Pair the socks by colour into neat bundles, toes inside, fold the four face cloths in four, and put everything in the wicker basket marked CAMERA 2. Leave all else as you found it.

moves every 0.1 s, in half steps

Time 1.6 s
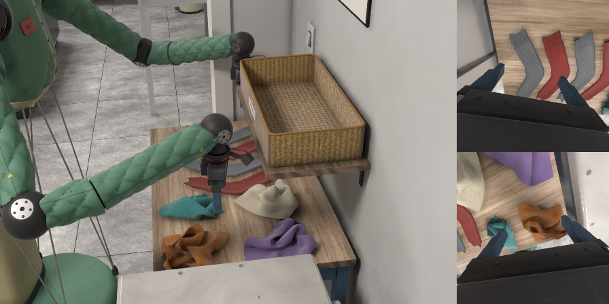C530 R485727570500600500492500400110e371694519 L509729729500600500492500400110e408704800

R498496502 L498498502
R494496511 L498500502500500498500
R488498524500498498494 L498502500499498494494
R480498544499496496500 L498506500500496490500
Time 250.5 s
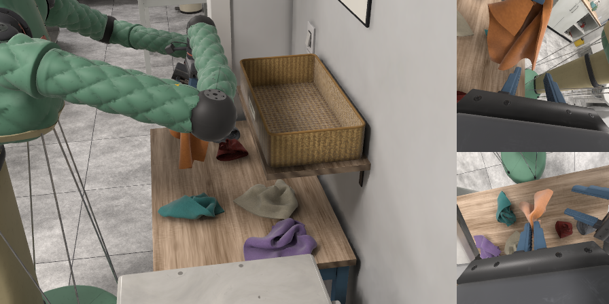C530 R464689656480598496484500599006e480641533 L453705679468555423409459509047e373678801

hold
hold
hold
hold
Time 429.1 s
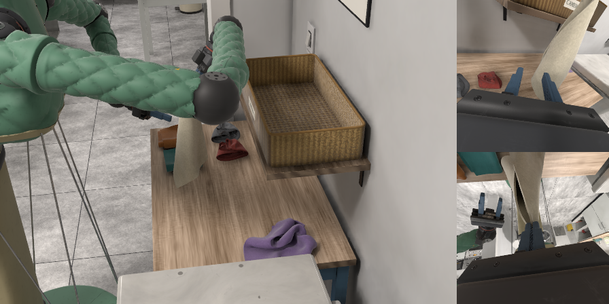C530 R463680648442579480532500405003e482631534 L449714674590521461460497408039e361667809

hold
hold
hold
hold
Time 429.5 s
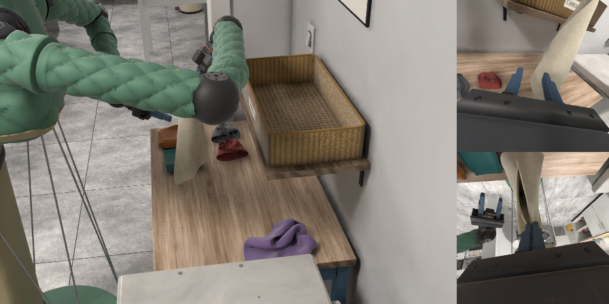C530 R463680648442579480532500405003e482631534 L449714674590521461460497408039e361667809

hold
hold
hold
hold
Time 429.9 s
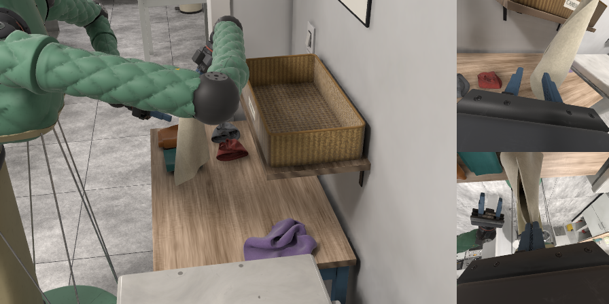C530 R463680648442579480532500405003e482631534 L449714674590521461460497408039e361667809

hold
hold
hold
hold
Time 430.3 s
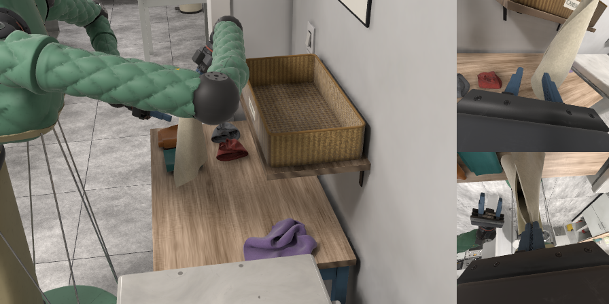C530 R463680648442579480532500405003e482631534 L449714674590521461460497408039e361667809

hold
hold
hold
hold
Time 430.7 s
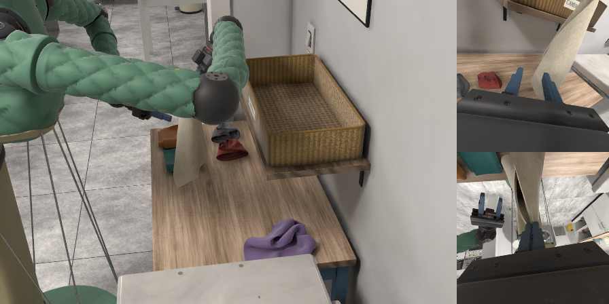C530 R463680648442579480532500405003e482631534 L449714674590521461460497408039e361667809

hold
hold
hold
hold
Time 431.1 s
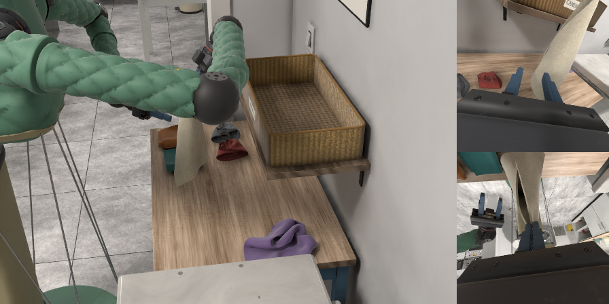C530 R463680648442579480532500405003e482631534 L449714674590521461460497408039e361667809

hold
hold
hold
hold
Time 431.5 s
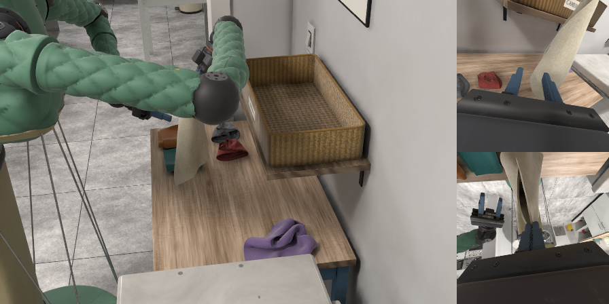C530 R463680648442579480532500405003e482631534 L449714674590521461460497408039e361667809

hold
hold
hold
hold
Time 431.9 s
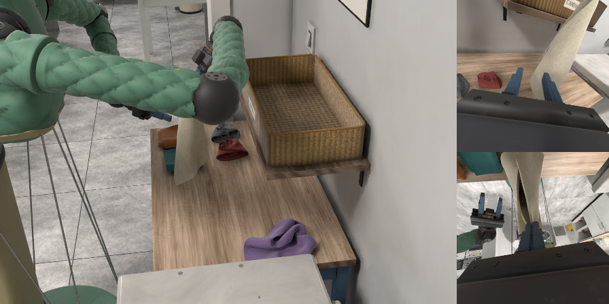C530 R463680648442579480532500405003e482631534 L449714674590521461460497408039e361667809

hold
hold
hold
hold
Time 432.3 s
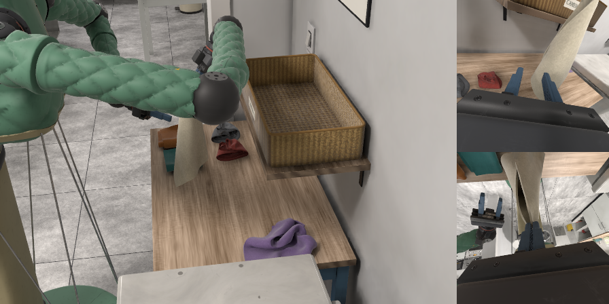C530 R463680648442579480532500405003e482631534 L449714674590521461460497408039e361667809

hold
hold
hold
hold
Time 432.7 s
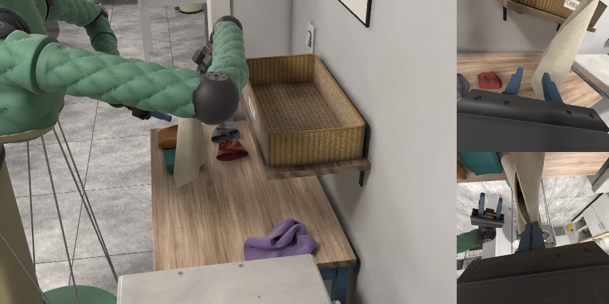C530 R463680648442579480532500405003e482631534 L449714674590521461460497408039e361667809

R496498496502500496500
R496498496504500490500e502488502
R498496498506502484500
R498494498508502480500
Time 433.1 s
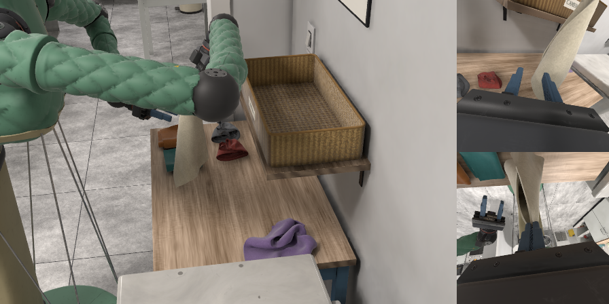C530 R463680648449584483531500405003e482629532 L449714674590521461460497408039e361667810

R498496498508500478500
R498496498508500478500
R498496498508500478500
R498496498508500478500
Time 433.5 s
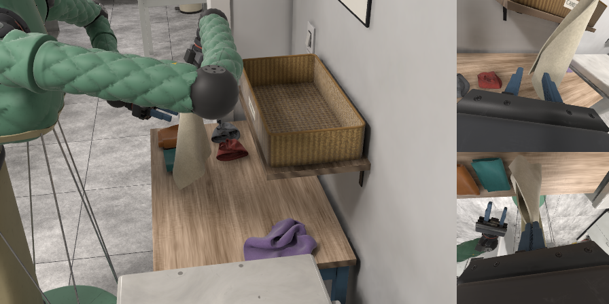C530 R463680648463592488532500405003e482626529 L449714674590521461460497408039e361667810

R498496496508500478500
R498496498508502478500
R498496498508502476500
R498496498508500476500
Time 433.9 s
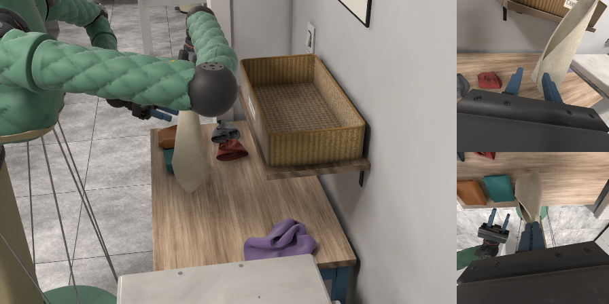C530 R463680648479598493531500405003e481623527 L449714674590521461460497408039e361667810

R498496498508500478500
R498496498506500478500
R498496498506500478500
R498496498508500478500
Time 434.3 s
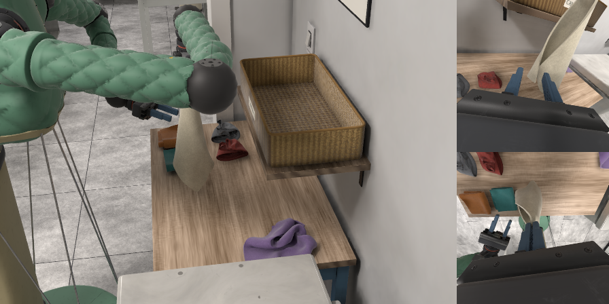C530 R463679649496600498532500405003e481620525 L449714674590521461460497408039e361667810

R496498496508500482500
R496498496504500488500
R498498498502500494500
hold
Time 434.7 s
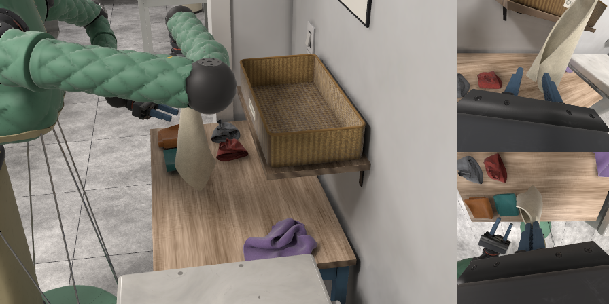C530 R463680648503600501532500405003e481619524 L449714674590521461460497408039e361667810

hold
hold
R498496496
hold
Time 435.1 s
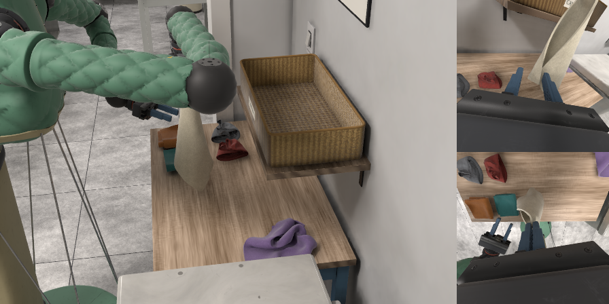C530 R463679648503600501532500405003e481619524 L449714674590521461460497408039e361667810

hold
hold
hold
hold
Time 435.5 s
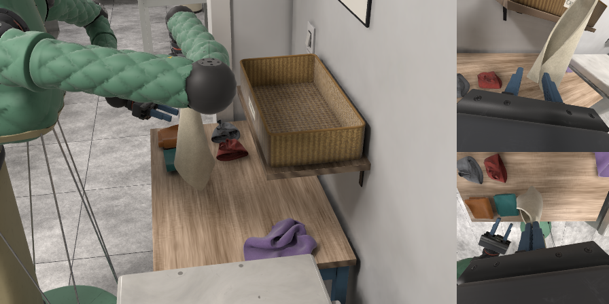C530 R463679648503600501532500405003e481619523 L449714674590521461460497408039e361667810

hold
hold
hold
hold
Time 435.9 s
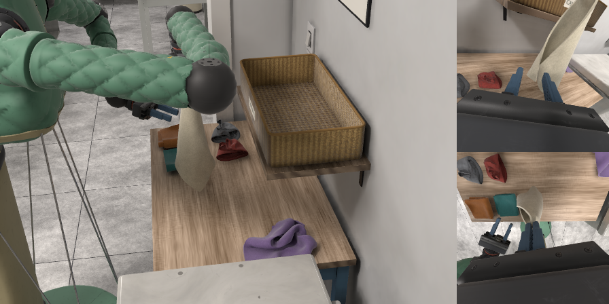C530 R463679648503600501532500405003e481619524 L449714674590521461460497408039e361667810

hold
hold
hold
hold
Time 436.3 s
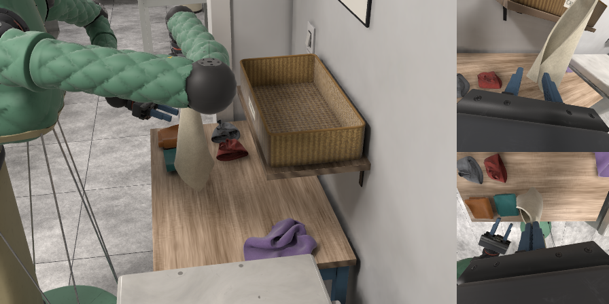C530 R463679648503600501532500405003e481619523 L449714674590521461460497408039e361667810

hold
hold
hold
hold
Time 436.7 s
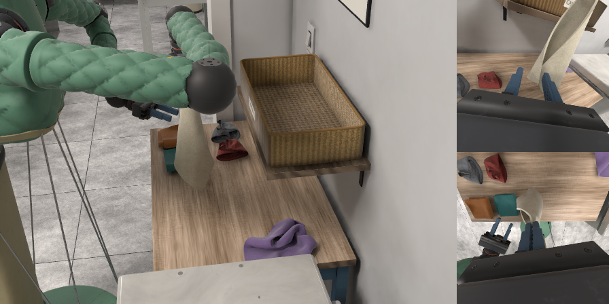C530 R463679648503600501532500405003e481619523 L449714674590521461460497408039e361667810

hold
hold
hold
hold
hold
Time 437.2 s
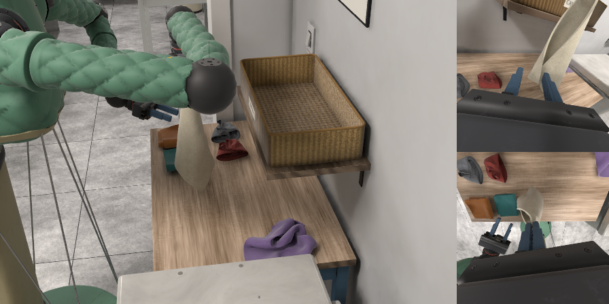C530 R463679648503600501532500405003e481619523 L449714674590521461460497408039e361667810

hold
hold
hold
hold
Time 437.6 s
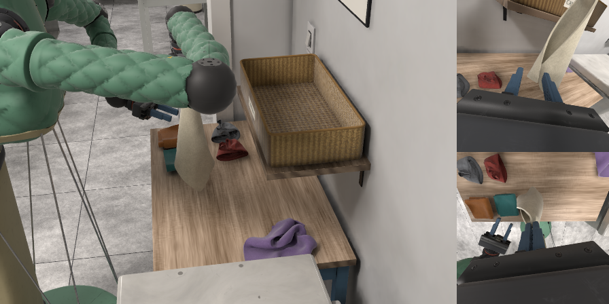C530 R463679648503600501532500405003e481619524 L449714674590521461460497408039e361667810

hold
hold
hold
hold
L504488492
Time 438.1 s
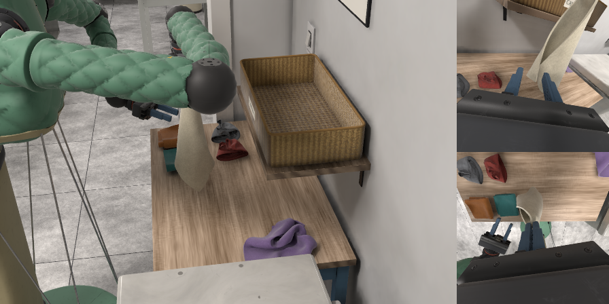C530 R463679648503600501532500405003e481619524 L449714674590521461460497408039e361667810

L514476486500498498500
L522466478500496498500
L526462472498496500500e542512484
L530460472498496500500e546512484
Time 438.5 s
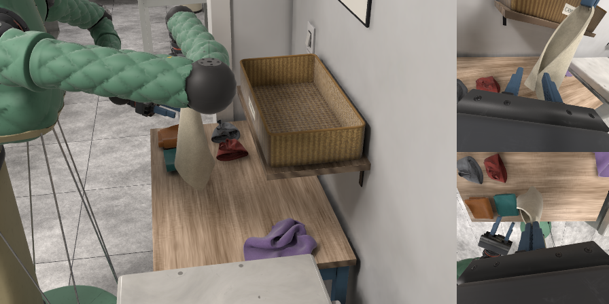C530 R463679648503600501532500405003e481619523 L453708670591520463462497407039e366670807

L530464474498496500500e542514484
L528474476498496500500e540518482
L528482480498496498500e536516482
L528490482
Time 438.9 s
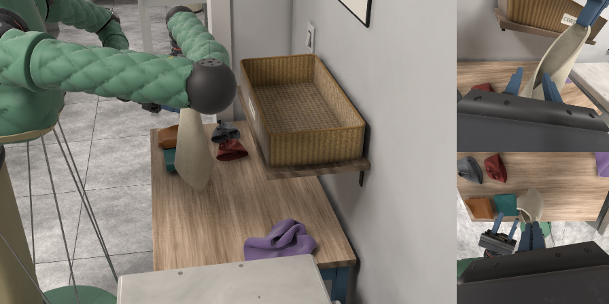C530 R463679648503600501532500405003e481619524 L460703666592519465465496406039e374673804

L528496482500498500500
L530500482
L532502484
L530502486
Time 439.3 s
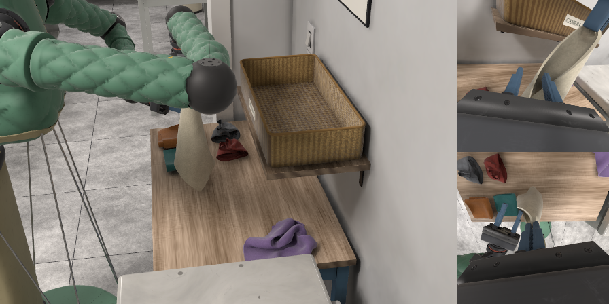C530 R463679648503600501532500405003e481619524 L467703663592519466466496406039e379677800

L524502488500500500497
L516504490
L508506494500500500497
L502510496502498500500e512502494
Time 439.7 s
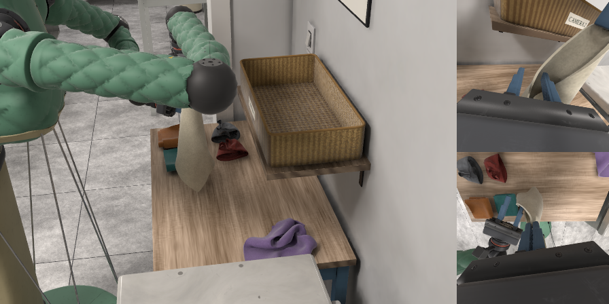C530 R463679648503600501532500405003e481619524 L471705661592519466466495406035e382678798

L496512500502496500500
L492516500502496500500
L490522502502496502496
L490524504502496502500
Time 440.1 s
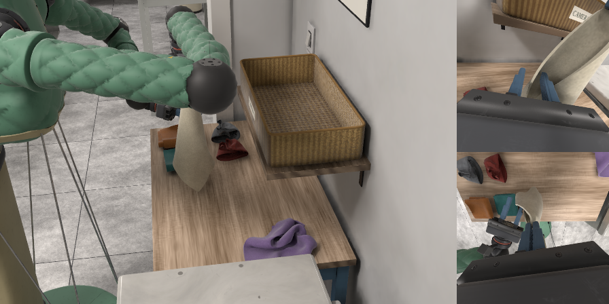C530 R463679648503600501532500405003e481619524 L470708662593520469469497405031e382680797

L488524504502496502497
L486526502502496502500
L486528502502496500500e498510494
L486528504502496500500
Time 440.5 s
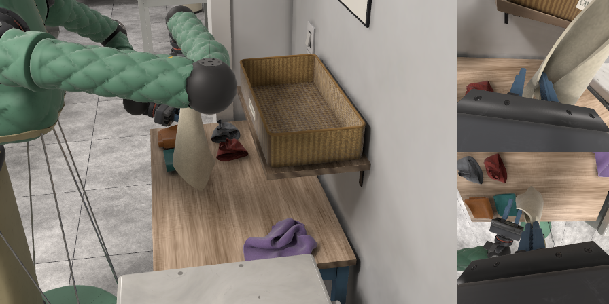C530 R463679648503600501532500405003e481619524 L468715663593521472471497404028e380683796

L488526504502496502497
L490524502502496502500
L490522500502496502500
L490520500502496502500
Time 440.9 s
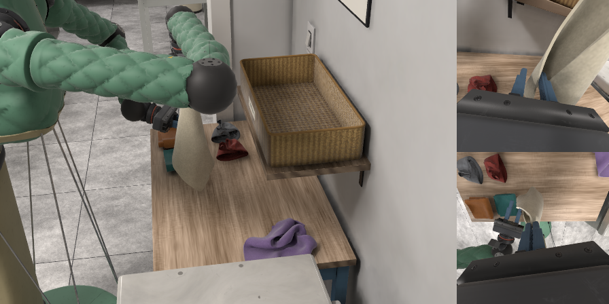C530 R463679648503600501532500405003e481619524 L466720664594523475474498403025e378685795

L490520500502496502500
L490522500502496502500
L490522500502494502497e504510492
L492520500e506508492
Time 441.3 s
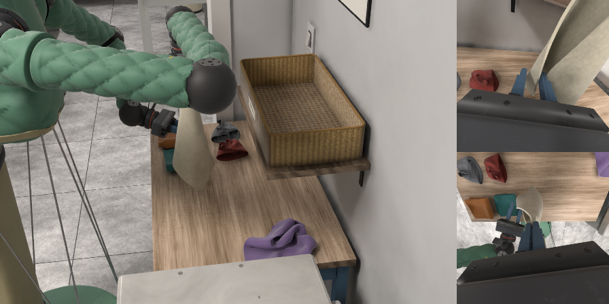C530 R463679648503600501532500405003e481619524 L464725664594525478477499403024e377688794

L492520500502496500500e504508492
L492516500502496502500e502508494
L494510498
L496504498
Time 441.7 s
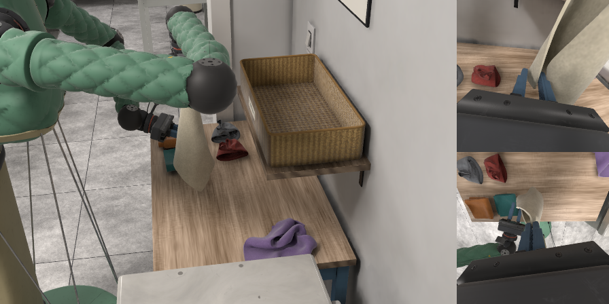C530 R463679648503600501532500405003e481619524 L463729665595526481480500402022e376689793

hold
hold
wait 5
L500498498500500500496
L504498496500500500490
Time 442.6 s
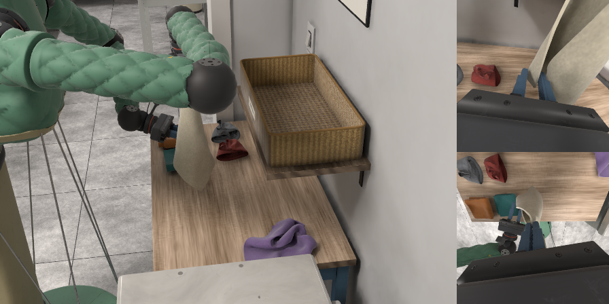C530 R463679648503600501532500405003e481619524 L463730665595526481480500402019e376689793

L506498496
L504498496
hold
hold
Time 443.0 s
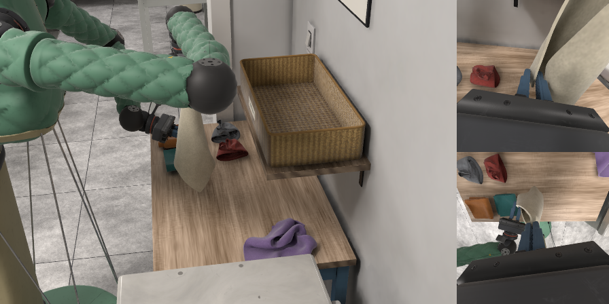C530 R463679648503600501532500405003e481619524 L465730664595526481480500402012e377690792

L498498498502500500494
hold
L498496498
hold
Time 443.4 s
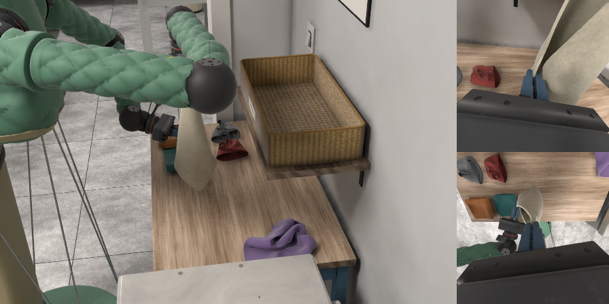C530 R463679648503600501532500405003e481619524 L465730664595526481480500402004e377690792

L498496498
L498494498
hold
hold
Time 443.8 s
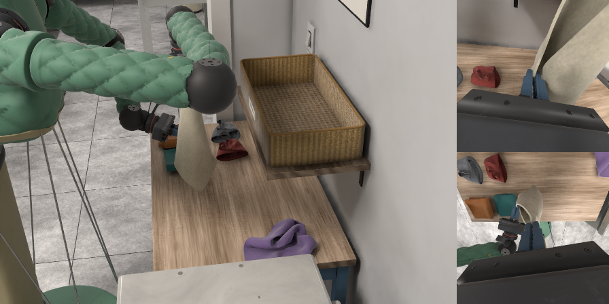C530 R463679648503600501532500405003e481619524 L465729664595526481480500402004e377689792

hold
hold
hold
hold
